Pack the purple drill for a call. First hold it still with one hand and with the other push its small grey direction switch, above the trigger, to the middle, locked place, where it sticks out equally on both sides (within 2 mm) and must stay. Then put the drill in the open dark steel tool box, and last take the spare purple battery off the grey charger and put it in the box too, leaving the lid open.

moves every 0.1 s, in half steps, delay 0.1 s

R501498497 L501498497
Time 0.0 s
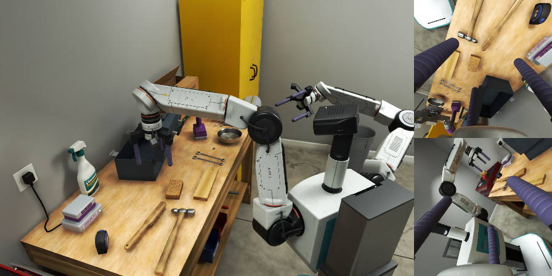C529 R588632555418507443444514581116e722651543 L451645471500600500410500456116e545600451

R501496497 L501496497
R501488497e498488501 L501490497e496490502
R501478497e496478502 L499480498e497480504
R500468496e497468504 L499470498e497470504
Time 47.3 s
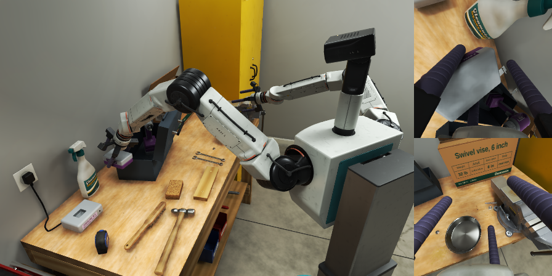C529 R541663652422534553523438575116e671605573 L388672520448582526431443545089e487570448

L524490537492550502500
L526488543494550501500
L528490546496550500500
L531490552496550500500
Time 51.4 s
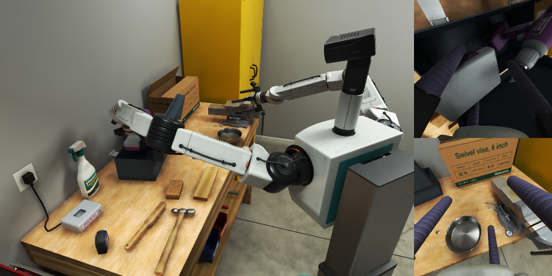C529 R541663652422534553523438575116e671605573 L409674562502583556516444582089e466606449

L507568526
L507566526
L504564525
L506562524
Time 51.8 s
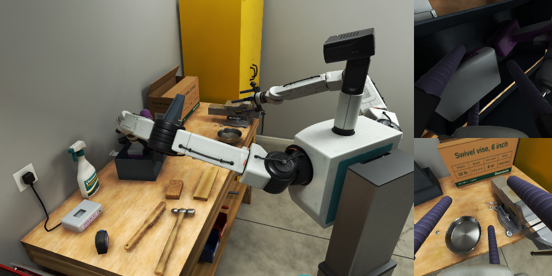C529 R541663652422534553523438575116e671605573 L409690569503583556516444582089e466613458

R504498500 L506554520
L505544518
L505532509
L505520502
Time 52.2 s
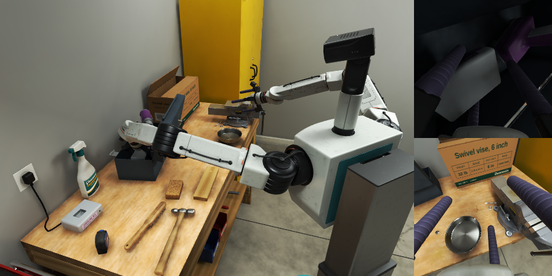C529 R541663652422534553523438575116e671605573 L409703574502583556516444582089e467620464

L504514498
L504512498
L505514497
L503512496500500500513
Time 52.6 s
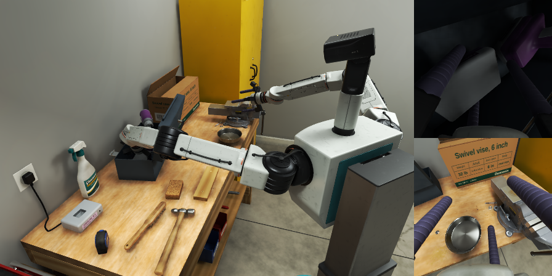C529 R541663652422534553523438575116e671605573 L409707574502583556516444581089e467622465

L503504496
L503504496498500501500
hold
hold
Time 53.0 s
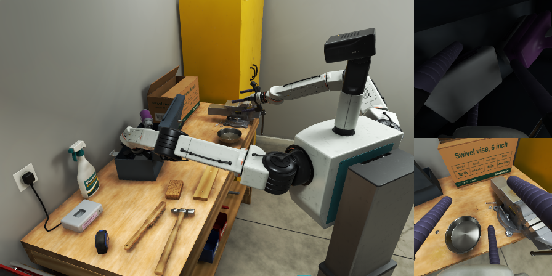C529 R541663652422534553523438575116e671605573 L409709574502583556516444582102e467624465

hold
hold
hold
L504474495
L504450494
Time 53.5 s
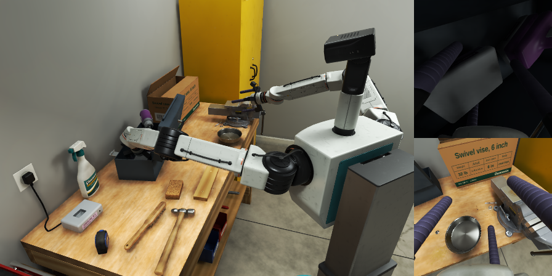C529 R541663652422534553523438575116e671605573 L409709574502583556516445582102e467623465

L502428483
L504418469
L502406461
L501400459500500500504
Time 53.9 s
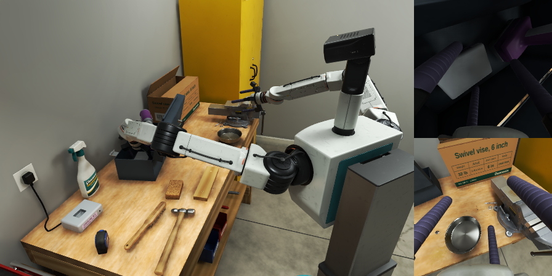C529 R541663652422534553523438575116e671605573 L409696570502583556516444582102e466615459

L501398459
L501398459499502498510
L502404461
L502414465498500501504
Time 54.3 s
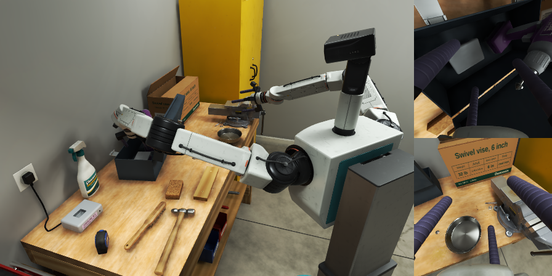C529 R541663652422534553523438575116e671605573 L409671561502582557516444581113e467602445

L501434472e502486483
L504454482
L502476490
hold
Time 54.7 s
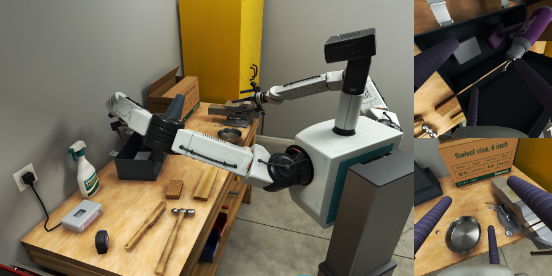C529 R541663652422534553523438575116e671605573 L409660556502583556516444582116e467600441

L504498500
hold
hold
hold
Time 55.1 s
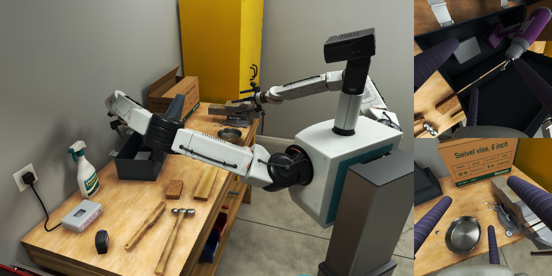C529 R541663652422534553523438575116e671605573 L409659556502583556516445582116e467600441

hold
hold
hold
hold
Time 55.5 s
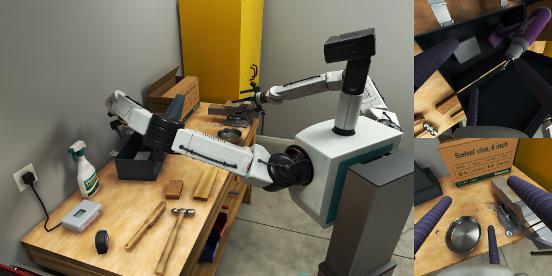C529 R541663652422534553523438575116e671605573 L409659555502583556516445582116e467600441

hold
hold
hold
hold
